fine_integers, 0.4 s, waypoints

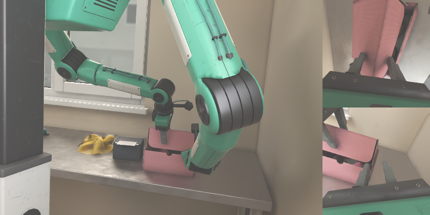R 460 -269 901, 93 34 -12, 35 -84 41, 32. L 497 -125 924, 50 10 -86, -84 -18 -51, 56. Base. Camera -540 -558 1187, 91 40 -14, 41 -91 7
45983,-26860,90130,21356,8691,20511,3221,49724,-12452,92350,-20858,16916,-4733,5564,0,0,0

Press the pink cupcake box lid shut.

44464,-28246,90618,19640,12189,18345,3221,48226,-12841,90033,-20557,16815,-4965,7847,12,3,-1
